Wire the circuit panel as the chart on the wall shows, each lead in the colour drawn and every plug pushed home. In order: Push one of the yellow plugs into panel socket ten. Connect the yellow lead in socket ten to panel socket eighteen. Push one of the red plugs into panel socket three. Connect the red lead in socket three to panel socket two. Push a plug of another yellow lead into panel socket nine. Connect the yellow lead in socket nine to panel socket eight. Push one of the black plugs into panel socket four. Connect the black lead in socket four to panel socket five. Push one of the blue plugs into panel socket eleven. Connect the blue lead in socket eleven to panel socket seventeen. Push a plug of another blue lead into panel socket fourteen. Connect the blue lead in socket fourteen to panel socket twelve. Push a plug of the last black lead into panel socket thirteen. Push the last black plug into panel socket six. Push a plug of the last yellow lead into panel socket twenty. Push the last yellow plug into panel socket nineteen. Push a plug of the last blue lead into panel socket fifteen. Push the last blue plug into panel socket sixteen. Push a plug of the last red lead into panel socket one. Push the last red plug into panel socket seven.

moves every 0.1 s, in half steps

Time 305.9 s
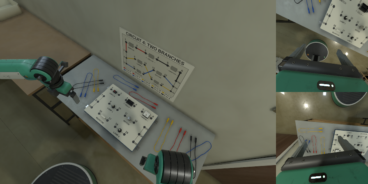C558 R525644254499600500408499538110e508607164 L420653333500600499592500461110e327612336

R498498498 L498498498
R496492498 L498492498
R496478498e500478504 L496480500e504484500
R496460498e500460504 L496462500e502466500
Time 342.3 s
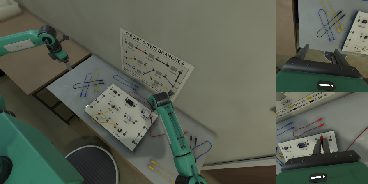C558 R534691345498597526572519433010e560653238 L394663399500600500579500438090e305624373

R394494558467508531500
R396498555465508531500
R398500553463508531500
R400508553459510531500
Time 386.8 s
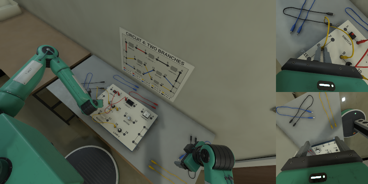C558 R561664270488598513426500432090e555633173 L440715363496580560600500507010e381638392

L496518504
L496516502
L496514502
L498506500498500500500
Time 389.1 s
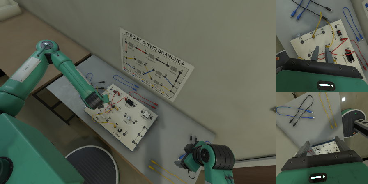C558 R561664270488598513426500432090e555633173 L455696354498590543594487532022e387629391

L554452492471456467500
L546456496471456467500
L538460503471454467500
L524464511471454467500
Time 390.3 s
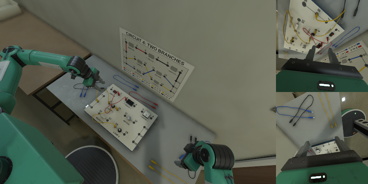C558 R561664270488598513426500432090e555632173 L452678371548588499516493599045e334639388

L406504565479482473500e352498433
L406514565481486475500e365492426
L406526563483492477500
L410546559493498478500
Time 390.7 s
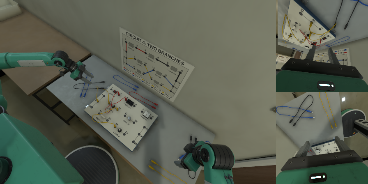C558 R561664270488598513426500432090e555633173 L433681385564577492505506600045e305638373

L422566555503504482500
L449588542508506488500
L477606529510506492500
L500596514508506496500
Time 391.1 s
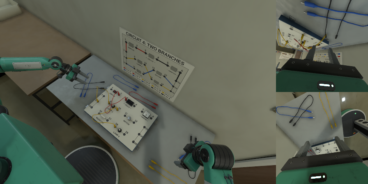C558 R561664270488598513426500432090e555633173 L421698395571570493509501600045e297638366

L514572504
L512538498
hold
hold
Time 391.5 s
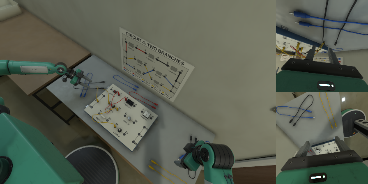C558 R561664270488598513426500432090e555633173 L423709395572569493510500599045e300641368

hold
hold
hold
L502498498
hold
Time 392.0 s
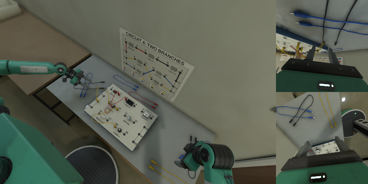C558 R561664270488598513426500432090e555633173 L423708395571570493510500599045e300641368

hold
hold
L514520498500500500481
L528542497500500500475
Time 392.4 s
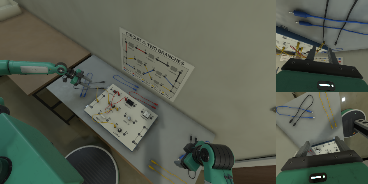C558 R561664270488598513426500432090e555633173 L425710395572570493510500599030e301642369

L534554495e535526525
L528548497
L518536497
L508526498
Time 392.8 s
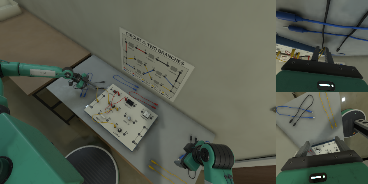C558 R561664270488598513426500432090e555633173 L431720394571570493510500599020e308647373

L502516498
L500508500
hold
hold
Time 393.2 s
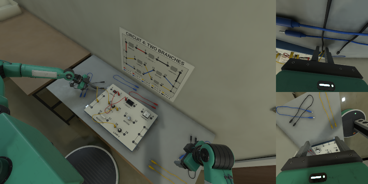C558 R561664270488598513426500432090e555633173 L431723394571570493510500599020e309649373

L500498498500500500480
hold
hold
hold
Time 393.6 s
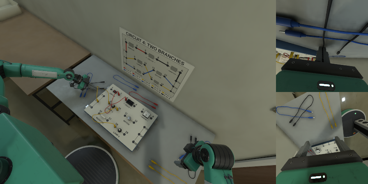C558 R561664270488598513426500432090e555633173 L431723394571570493510500599002e309649374

L496496498
L486490498
L474484499
L464478499
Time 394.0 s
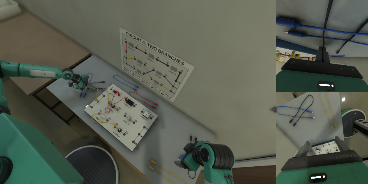C558 R561664270488598513426500432090e555633173 L429721394571570493510500599002e307647372

L456476497
L450482498
L448492498
L452502498
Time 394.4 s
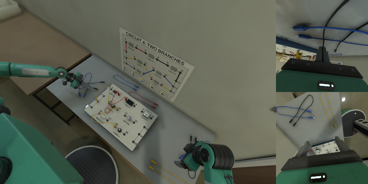C558 R561664270488598513426500432090e555633173 L419718394571570493510500600002e299642367

L460510497
L472516499
L482516501
hold
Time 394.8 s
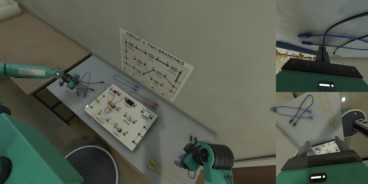C558 R561664270488598513426500432090e555633173 L413721394571570493510500599002e297641365

hold
L498498498
hold
hold
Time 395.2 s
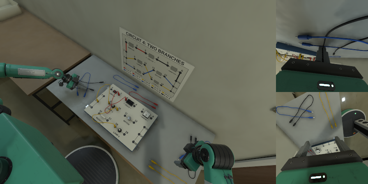C558 R561664270488598513426500432090e555633173 L412721394571570493510500599002e296641365

hold
L500498500500500500518
hold
hold
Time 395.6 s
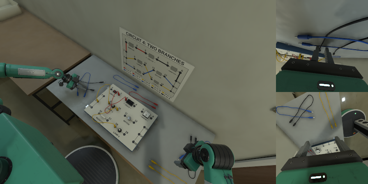C558 R561664270488598513426500432090e555633173 L412721394571570493510500599020e296641365

hold
L500496498
L502482498500500498500
L506464496500504494510
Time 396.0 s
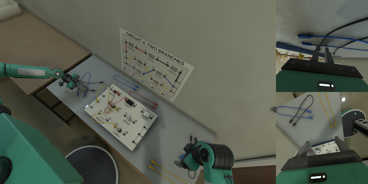C558 R561664270488598513426500432090e555633173 L413720394572569493510500599020e296640365

L522452493500508488500
L540450491497512484515
L546464490498512486500
L542482493
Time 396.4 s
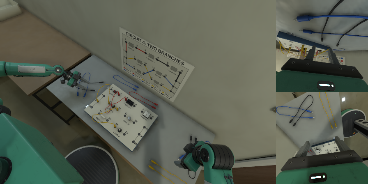C558 R561664270488598513426500432090e555633173 L420711393577562487517500599045e298641366

L524494495500502496500
L508496496
hold
hold
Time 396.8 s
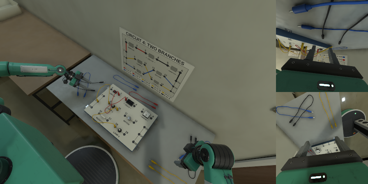C558 R561664270488598513426500432090e555633173 L423710392578561486518500598045e299642367

hold
hold
L502514496500494500480
L508530494500486498500
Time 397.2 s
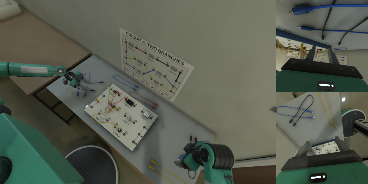C558 R561664270488598513426500432090e555633173 L423712392578561488515500599032e299643367

L510540494500480496500
L508542496500476496500
L504538496500484496500
L502530496500494498500
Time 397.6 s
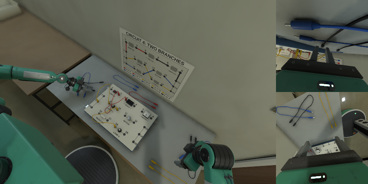C558 R561664270488598513426500432090e555633173 L425721391581559498502500600025e301646368

L500522500
L498516500
hold
L498508498
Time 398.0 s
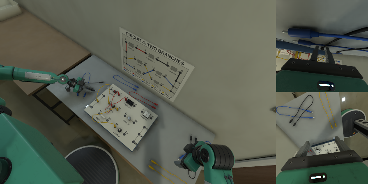C558 R561664270488598513426500432090e555633173 L425723391581558498502500600025e301647368

L498508498500500502475
hold
hold
hold
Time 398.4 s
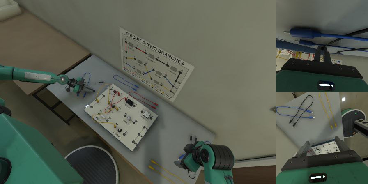C558 R561664270488598513426500432090e555633173 L425723391581559498502501600010e301647368

hold
hold
hold
hold
hold
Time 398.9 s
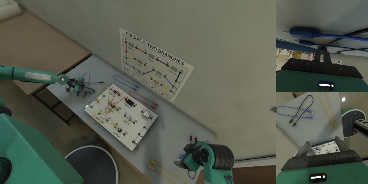C558 R561664270488598513426500432090e555633173 L425723391581559498503501600010e301647368

L498474500
L498436498
L502396496
L506376492504502500500
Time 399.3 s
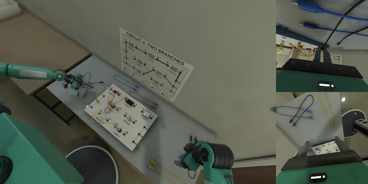C558 R561664270488598513426500432090e555633173 L425708391580559498502500600010e298642366

L514374490514506506500
L524388487526510513500
L534424487539514521500
L542460487549516526500e545504541
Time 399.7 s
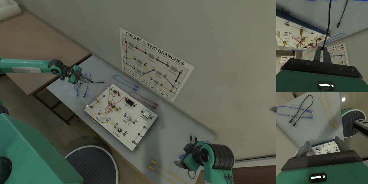C558 R561664270488598513426500432090e555633173 L431689388573568506512479597010e298637367

L552482492553520530500
L556488502553522532500
L560490514549522534500
L565488522545524537500
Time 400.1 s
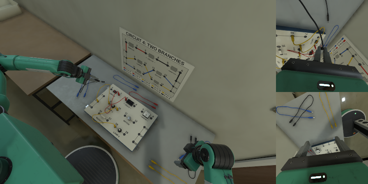C558 R561664270488598513426500432090e555633173 L443686389558578523535451580010e315641379

L569486530543524539500
L573484534541526541500e634492554
Re502506504 L579484525537526543500e642478547
L582488511534526545500
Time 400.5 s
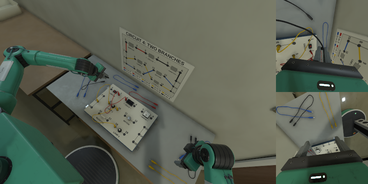C558 R561664270488598513426500432090e555632173 L459684395539584537564446555010e341639390

L586494491532526545500
L585496473527526543500
L584502451523524541500
L586506433521522539500
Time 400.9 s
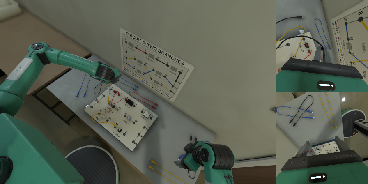C558 R561664270488598513426500432090e555633173 L478684388520585548587462532010e374634393

L581512419517520537500
L579514413513518534500
L575520411511518534500
L571528412511518534500
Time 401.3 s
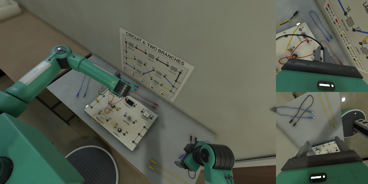C558 R561664270488598513426500432090e555633173 L495688370505583555597484516010e406631385

L567546414509518534500
L560560426507514530500
L540566449505508518500
L521564471
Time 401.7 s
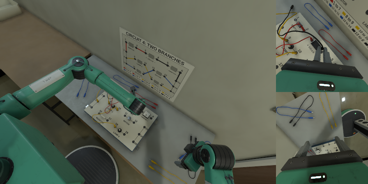C558 R561664270488598513426500432090e555633173 L506701356495580559600501508010e429636371

L504540490
hold
hold
hold
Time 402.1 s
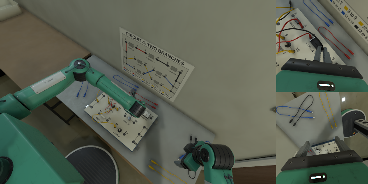C558 R561664270488598513426500432090e555633173 L506704356495581559600500507010e430639370

hold
hold
L496498502
hold
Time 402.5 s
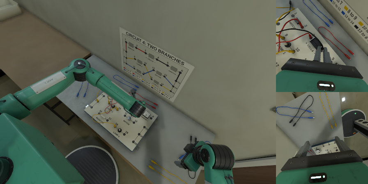C558 R561664270488598513426500432090e555633173 L506704356495581559600500507010e430639370

hold
L496496500
hold
hold
hold
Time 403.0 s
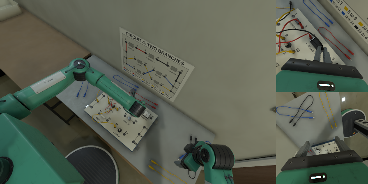C558 R561664270488598513426500432090e555633173 L506704356495581559600500507010e430638370

hold
hold
hold
L502512490498502500500
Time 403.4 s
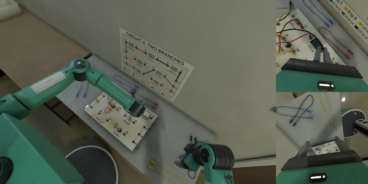C558 R561664270488598513426500432090e555633173 L506704356495581559600500507010e430638370

L505524484496502502500
L504526486496500502500
L500520494
L496514502
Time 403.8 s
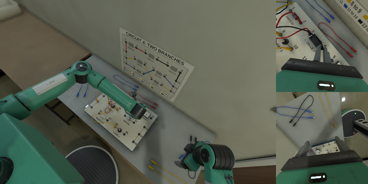C558 R561664270488598513426500432090e555633173 L507709354495582557600502507010e431641368

L496508508
L496504508
L496504506
L496504502
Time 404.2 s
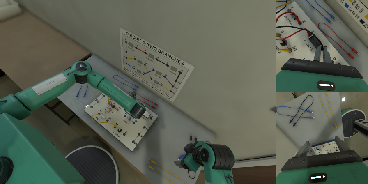C558 R561664270488598513426500432090e555633173 L507711355495582557600501507010e431642369

L498504498
hold
hold
hold
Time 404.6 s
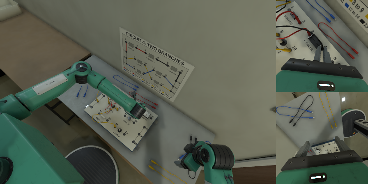C558 R561664270488598513426500432090e555633173 L507711355495582557600502507010e431642368

L498508498500500500500
L498514500502500500500
L498518500
L498518500
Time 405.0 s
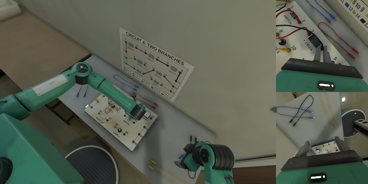C558 R561664270488598513426500432090e555633173 L507712355494581559600501507010e432643368

L498522502
L498524502
L498522502494500500500
L498512500
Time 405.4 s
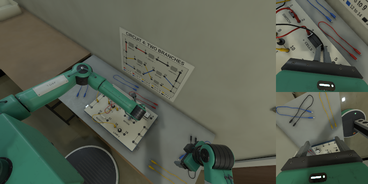C558 R561664270488598513426500432090e555633173 L507714355494581558600502508010e432644367

L498502498498502498500
L498494496500502500500
L498494496500500500500
hold
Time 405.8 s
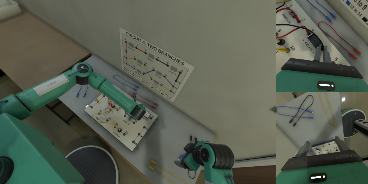C558 R561664270488598513426500432090e555633173 L507714355494581559600502507010e432644368

hold
hold
hold
L498496496500500500512
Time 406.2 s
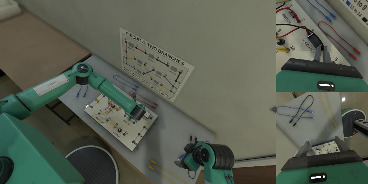C558 R561664270488598513426500432090e555633173 L507714355494581559600502507010e432644368

L496498496
hold
hold
L498500502
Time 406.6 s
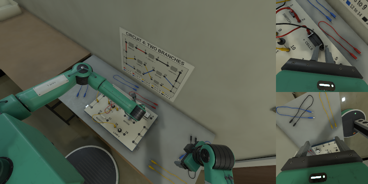C558 R561664270488598513426500432090e555633173 L507714355494581559600502507022e432644368

hold
hold
hold
L499474484
L501448468500500498500
